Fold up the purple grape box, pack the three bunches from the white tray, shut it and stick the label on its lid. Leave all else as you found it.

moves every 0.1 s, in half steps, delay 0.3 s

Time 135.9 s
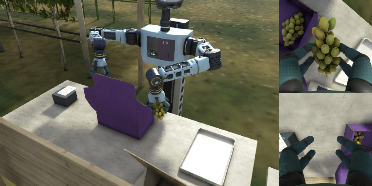C532 R438665561493599487587500451049t519467631i519533631m481533631r481467631e424618642 L525672485515598516599486496048t519532631i519468631m481464631r481533631e591607498

L361488588490544523500e397498532
L368508570486540523500e399506536
L382530551485536519500
L418554526487524515500
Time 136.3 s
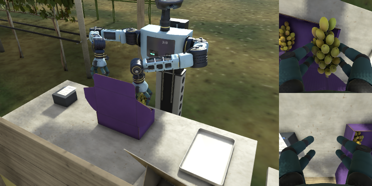C532 R438665561493599487587500451049t519467631i519533631m481533631r481467631e424618642 L502668501510599511594494468048t519532631i519468631m481464631r481533631e575606501

L455568509
L484556499
hold
hold
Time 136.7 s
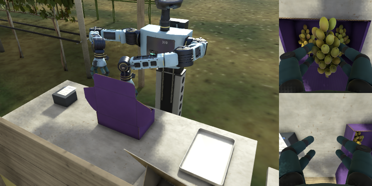C532 R438665561493599487587500451049t519467631i519533631m481533631r481467631e424618642 L484674509502600502587499451048t519532631i519468631m481464631r481533631e560608507

hold
hold
hold
hold
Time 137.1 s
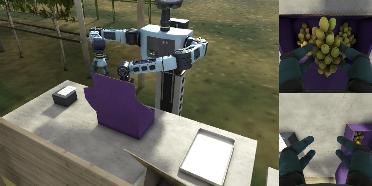C532 R438665561493599487587500451049t519467631i519533631m481533631r481467631e424618642 L482680509500600501587500450048t519532631i519468631m481464631r481533631e558612507

hold
L506498498
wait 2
L504498500
hold
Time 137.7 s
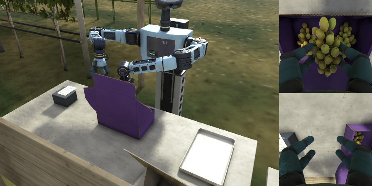C532 R438665561493599487587500451049t519467631i519533631m481533631r481467631e424618642 L482680509500600501587500450048t519532631i519468631m481464631r481533631e558612507

hold
L502536498500502500500
L498574494e485536507
L499600492e479548508
L499602492
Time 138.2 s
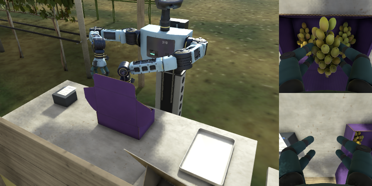C532 R438665561493599487587500451049t519467631i519533631m481533631r481467631e424618642 L483680508500600501587500450048t519532631i519468631m481464631r481533631e559612507

L500590498
L502576500
L504550502
hold
